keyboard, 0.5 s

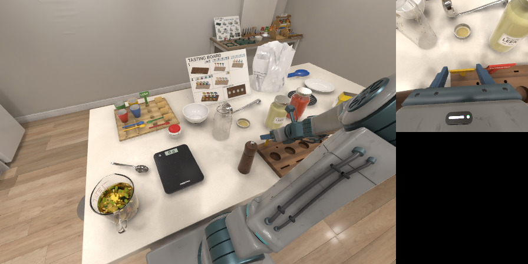R 327 544 545, -26 75 61, 92 0 39, 68. Base. Head -24 44. Camera 642, 0 69 72, 100 0 0

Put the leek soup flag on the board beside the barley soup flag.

> r25 w1
